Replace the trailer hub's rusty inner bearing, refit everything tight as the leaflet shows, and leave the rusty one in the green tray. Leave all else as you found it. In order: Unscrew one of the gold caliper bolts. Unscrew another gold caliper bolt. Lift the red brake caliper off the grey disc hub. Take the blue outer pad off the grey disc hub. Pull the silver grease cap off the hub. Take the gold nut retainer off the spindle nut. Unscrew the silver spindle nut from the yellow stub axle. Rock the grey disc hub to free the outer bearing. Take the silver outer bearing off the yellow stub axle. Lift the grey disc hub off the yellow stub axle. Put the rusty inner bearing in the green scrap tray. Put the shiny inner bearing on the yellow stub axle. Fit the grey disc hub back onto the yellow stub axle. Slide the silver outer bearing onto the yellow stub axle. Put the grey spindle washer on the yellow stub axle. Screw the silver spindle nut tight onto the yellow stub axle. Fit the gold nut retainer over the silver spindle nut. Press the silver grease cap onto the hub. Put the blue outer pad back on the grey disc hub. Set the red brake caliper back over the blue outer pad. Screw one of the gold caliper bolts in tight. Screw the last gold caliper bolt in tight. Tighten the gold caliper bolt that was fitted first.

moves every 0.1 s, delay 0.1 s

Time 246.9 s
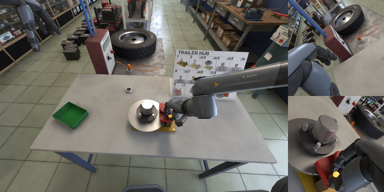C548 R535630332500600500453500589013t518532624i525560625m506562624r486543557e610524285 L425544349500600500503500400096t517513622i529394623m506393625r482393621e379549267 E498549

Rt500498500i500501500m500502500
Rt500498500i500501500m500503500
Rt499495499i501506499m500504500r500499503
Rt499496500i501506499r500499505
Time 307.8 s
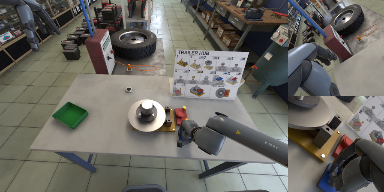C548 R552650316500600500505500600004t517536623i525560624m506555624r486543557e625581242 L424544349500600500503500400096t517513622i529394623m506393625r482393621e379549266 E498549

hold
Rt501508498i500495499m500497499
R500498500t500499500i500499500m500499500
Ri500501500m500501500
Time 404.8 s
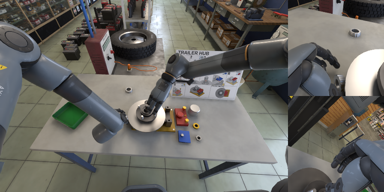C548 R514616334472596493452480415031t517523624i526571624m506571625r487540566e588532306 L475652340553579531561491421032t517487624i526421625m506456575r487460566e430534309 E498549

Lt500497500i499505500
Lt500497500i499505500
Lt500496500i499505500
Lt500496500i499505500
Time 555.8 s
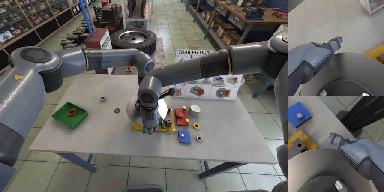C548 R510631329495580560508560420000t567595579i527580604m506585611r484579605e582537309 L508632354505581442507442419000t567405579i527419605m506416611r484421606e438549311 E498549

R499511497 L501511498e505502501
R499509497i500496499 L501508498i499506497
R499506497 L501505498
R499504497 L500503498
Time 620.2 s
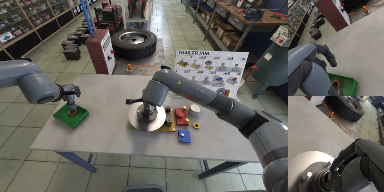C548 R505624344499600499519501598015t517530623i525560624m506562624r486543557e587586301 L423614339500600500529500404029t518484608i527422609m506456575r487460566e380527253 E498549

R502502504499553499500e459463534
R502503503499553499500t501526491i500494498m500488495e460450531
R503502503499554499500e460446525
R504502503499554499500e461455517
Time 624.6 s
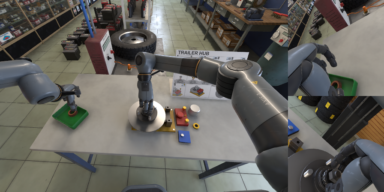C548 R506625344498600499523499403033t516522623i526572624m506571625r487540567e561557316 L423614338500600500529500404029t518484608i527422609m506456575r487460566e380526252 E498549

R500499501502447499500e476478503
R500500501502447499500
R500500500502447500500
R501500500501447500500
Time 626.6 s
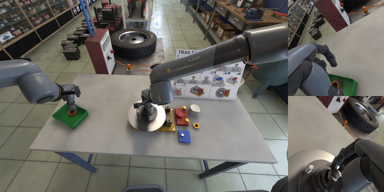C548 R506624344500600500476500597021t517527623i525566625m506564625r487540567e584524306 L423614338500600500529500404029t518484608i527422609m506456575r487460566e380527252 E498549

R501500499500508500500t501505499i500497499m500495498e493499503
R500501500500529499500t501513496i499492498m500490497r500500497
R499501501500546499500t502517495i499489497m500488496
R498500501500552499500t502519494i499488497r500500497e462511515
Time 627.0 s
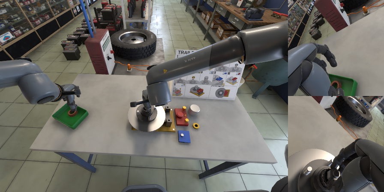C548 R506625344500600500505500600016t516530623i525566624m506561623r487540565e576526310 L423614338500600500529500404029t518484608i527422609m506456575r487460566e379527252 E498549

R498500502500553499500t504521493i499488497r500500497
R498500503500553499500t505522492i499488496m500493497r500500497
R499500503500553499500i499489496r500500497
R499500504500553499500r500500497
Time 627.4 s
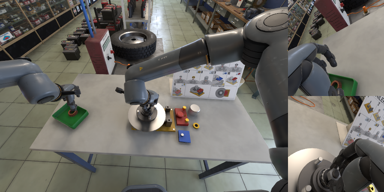C548 R506625344500600500575500567014t514531623i525564624m506559623r487540561e561534315 L423614338500600500529500404029t518484608i527422609m506456575r487460566e380527252 E498549

R500500505500554500500
R500500505500554500500t507522492r500501498
R501500505500553499500
R502500505500553499500e491515501
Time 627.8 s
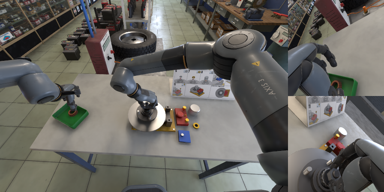C548 R505625343500600500600500493014t514531622i525564624m506560623r487541558e554545317 L423614339500600500529500404029t518484608i527422609m506456575r487460566e380527252 E498549

R502500505500553500500t508522492m500493497r500501499e495512501
R503499505500554500500e507515501
R504499504500554500500e515517501
R504500504500553500500
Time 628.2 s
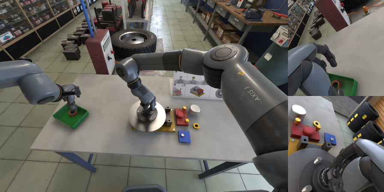C548 R505625343500600500564500423014t515532622i525565624m506560623r487542557e556551317 L423614338500600500529500404029t518484608i527422609m506456575r487460566e380527252 E498549

R505500503500554500500
R505500502500554500500
R505500501500554500500t507521493i499486496r500501499
R505499500500554500500
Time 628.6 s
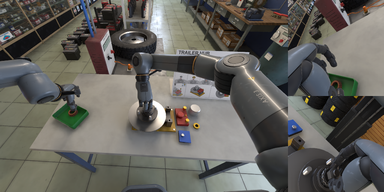C548 R505625343500600500490500400014t515532622i525565624m506560623r486542557e571555315 L423614338501600500529500404029t518484608i527422609m506456575r487460566e380527252 E498549

R505499499499553500500
R505499498499554501500
R505499497500554501500
R504499496500553501500
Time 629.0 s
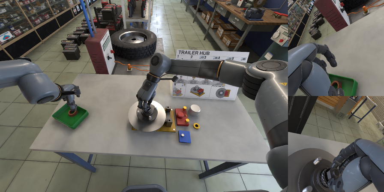C548 R506625343501600500421501438014t516532623i525566625m506560623r486543556e591555307 L423614338501600500529500404029t518484608i527422609m506456575r487460566e380526251 E498549

R503499496499553501500
R502499495499551501500
R501498495499545501500t504513496i499490497m500495499
R500498495500527501500t501503499i500497499m500499499e505473494
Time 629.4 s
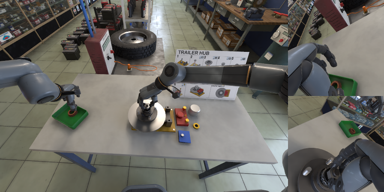C548 R506625343501600500401501511014t516532623i525566625m506560624r486543556e601545300 L423614338500600500529500404029t518484608i527422609m506456575r487460566e379526251 E498549

R500498495500511501500t500499500i500501500m500501500e500486498
Rt500499500i500501500e500495499
Rt500498500i500502500m500501500
Rt500498500i500502500m500501499
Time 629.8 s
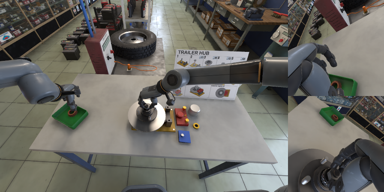C548 R506625343500600500404500528019t516530623i525568625m506564624r486543556e601541300 L423614338500600500529500404029t518484608i527422609m506456575r487460566e379526251 E498549

Rt501493500i501506500m500507499r500499502
Ri500504500m500508500r500498506
Rt501495501i500501500m500507500r500497506
Rr500498506
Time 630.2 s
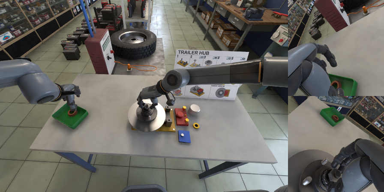C548 R506625343500600500404500528032t516524623i526573625m506571624r487541560e601541300 L423614338500600500529500404029t518484608i527422609m506456575r487460566e379527252 E498549

R501501501500485500500m500500501r500499505e502520501
R501501502500465499500
R502501502500453500500m500498500
R500501502501448500500
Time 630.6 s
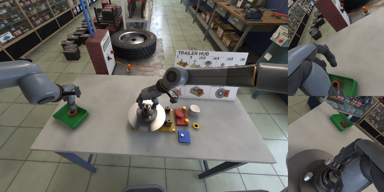C548 R506626343501600500400501494033t517522624i526571625m506573625r487540566e599553303 L423615338500600500529500404029t518484608i527422609m506456575r487460566e379527252 E498549

R499500502501447500500r500500501
R498500502500447500500
R499499502500448500500
R500500501501448499500
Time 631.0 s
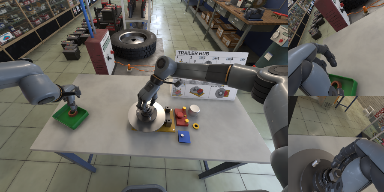C548 R506626343499600500435499424033t517522624i526571625m506572624r487540567e582558311 L423615338500600500529500404029t518484608i527422609m506456575r487460566e380526252 E498549

R499500501501447499500
R499500502501447499500
R499500502501447499500
R499499501502447499500e464484505
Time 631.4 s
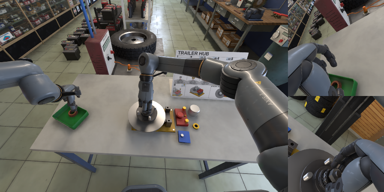C548 R506626344498600499509499400033t517522624i526571625m506572624r487540567e563557316 L423615338500600500529500404029t518484608i527422609m506456575r487460566e380526252 E498549

R499499501502447499500
R500499501502447499500
R500499501502447499500
R500500500502447500500
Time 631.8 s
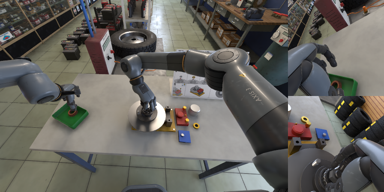C548 R505625344499600499577500437033t517522624i526571625m506572624r487540567e554548317 L423614338500600500529500404029t518484608i527422609m506456575r487460566e380526252 E498549

R500500500501447500500
R500499500501447500500
R500500499501447500500
R500500499501448500500e515472495
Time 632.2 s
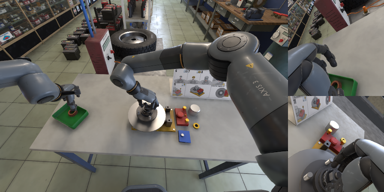C548 R505625344500600500599500512033t517522624i526571625m506572624r487540567e556538316 L423614338500600500529500404029t518484608i527422609m506456575r487460566e380527252 E498549

R501499499501448501500e522479495
R500499499501448501500
R500499498500448501500
R501500498500448500500
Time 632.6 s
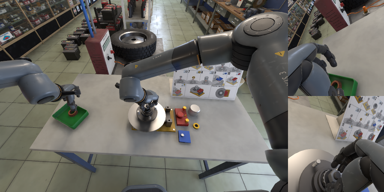C548 R505625344500600500560500580033t517522624i526571625m506572624r487540567e567529313 L423614338500600500529500404029t518484608i527422609m506456575r487460566e380527252 E498549

R501500498501448501500
R501499499501448502500
R501499499500449501500
R502500499500450501500e527490484
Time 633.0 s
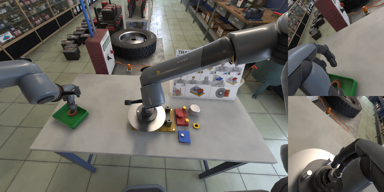C548 R506625344500600500485500599033t517522624i526571625m506572624r487540567e583525306 L423614338500600500529500404029t518484608i527422609m506456575r487460566e380527252 E498549

R501500501500461502500t500506500i499494500m500495500
R500499502500480502500
R500499502500494501500t500505500i499494500m500495500
Rt500504500i500499500m500498500
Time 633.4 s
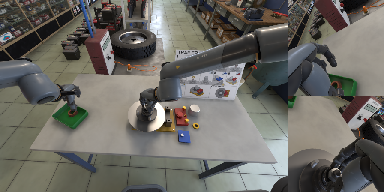C548 R506625344500600500441500581024t517527624i525567625m506568625r487540567e587522303 L423614338500600500529500404029t518484608i527422609m506456575r487460566e379527252 E498549

Rt500505500m500501500
Rt500500499i500498499m500499500
R501500501500500500500t501506498i499493498m500496499r500500499
R500500501t501512496i499489497m500493497r500500497
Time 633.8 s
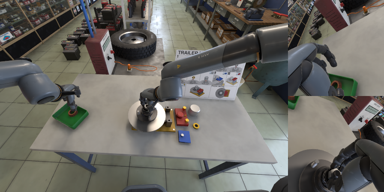C548 R506625344500600500441500581021t517529624i525567625m506567625r487540567e587522303 L423614338500600500529500404029t518484608i527422609m506456575r487460566e379527252 E498549

Rm500494498
R501500499499512500500t501516495i499490497m500493497r500500497e502508502
R501501500499533499500t502517495r500500497
R501500501500548499500t502518494i499489497m500492497r500500497
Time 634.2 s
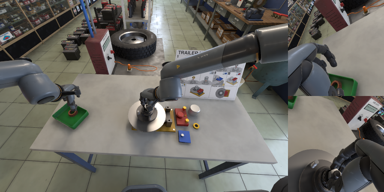C548 R506625344500600499453501588017t517531623i525565625m506565624r487540563e587525305 L423614338500600500529500404029t518484608i527422609m506456575r487460566e380527252 E498549

R500500501500553499500t502520493i499488496m500491497r500500497
R500500502500553499500t502523492i499487496m500490496r500500497e461509517
R501500502500552499500t502524491i499487496m500490496
R501500502500553498500t503524491r500501498
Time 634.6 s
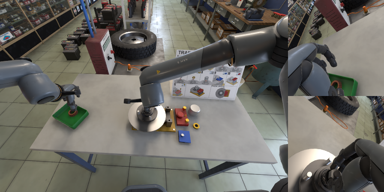C548 R506625344499600500529500596017t517531623i525563624m506564624r487540559e572530312 L423614338500600500529500404029t518484608i527422609m506456575r487460566e380527252 E498549

R501500502499553498500
R502500503499553499500
R502500503500552499500r500501499
R502500502500552499500
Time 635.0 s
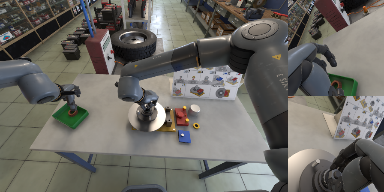C548 R505625344500600500589500546016t516530623i525562624m506564624r487541558e559539316 L423614338500600500529500404029t518484608i527422609m506456575r487460566e380527252 E498549

R502500502499553500500
R502501502499553500500r500501499e489517501
R502501501500553500500e491508500
R502500501500553500500
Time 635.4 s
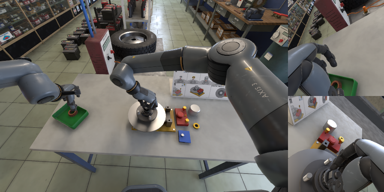C548 R505625344500600500595500468016t516531623i525563624m506564624r486542557e553546317 L423614338500600500529500404029t518484608i527422609m506456575r487460566e380527252 E498549

R502500501499553500500
R502500501499553500500
R502500501500553501500
R502500501501553501500
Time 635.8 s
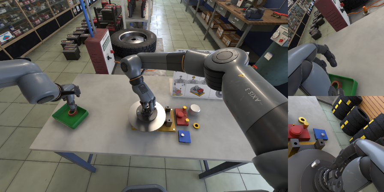C548 R506625343501600499544499410016t516531623i525563624m506565624r486543556e559554316 L423614338500600500529500404029t518484608i527422609m506456575r487460566e380526251 E498549

R501500500501553500500
R501500500500553501500
R501500500500553501500
R501500500500554501500
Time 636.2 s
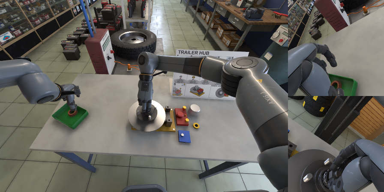C548 R506625343501600500467500406016t516531623i525563624m506565624r486543556e577557313 L423614338500600500529500404029t518484608i527422609m506456575r487460566e379527252 E498549

R501500500501553501500
R501500500501553501500
R501500500501553501500
R501500500501553501500
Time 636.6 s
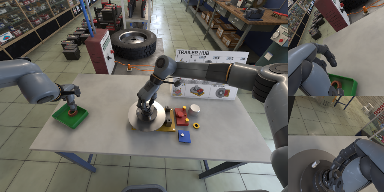C548 R506625343501600499409501458016t516531623i525563624m506565624r486543556e596554305 L423614338500600500529500404029t518484608i527422609m506456575r487460566e379527252 E498549

R500499500501552501500
R500499500500542502500t503513496i499493498m500494498e511466490
R501499500500524502500t500501500i500499500m500499500
R501499500501509500500t500499500i500501500m500501500
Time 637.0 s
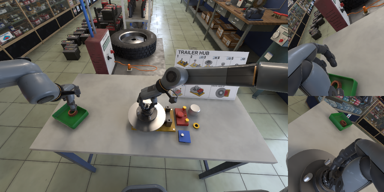C548 R506626343500600499403500524016t516531623i525563625m506566624r486543556e601544300 L423614338500600500529500404029t518484608i527422609m506456575r487460566e380526252 E498549

R501499501501502500500t500498500i500502500m500501500
Rt500498500i500502500m500501500
Rt500498500i500502500m500502500
Rt500493500i501506500m500506500r500499503
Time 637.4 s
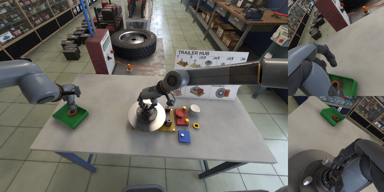C548 R506626343500600500404500528022t516529623i525566625m506568624r486543556e601543300 L423614338500600500529500404029t518484608i527422609m506456575r487460566e380526252 E498549

Rt501494500i501507499m500506500r500498506
Rm500503500r500498507
Rt501498500i500501500m500499500r500499506
R500500500500489499500r500500504e503515500
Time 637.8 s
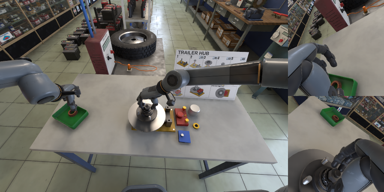C548 R506626343500600500404500528034t517523623i526573624m506573624r487540563e601543300 L423614338500600500529500404029t518484608i527422609m506456575r487460566e379526252 E498549

R501501500500469499500
R501501502500455500500i500499500r500500502
R500501503500449500500r500500501
R499501502501447500500
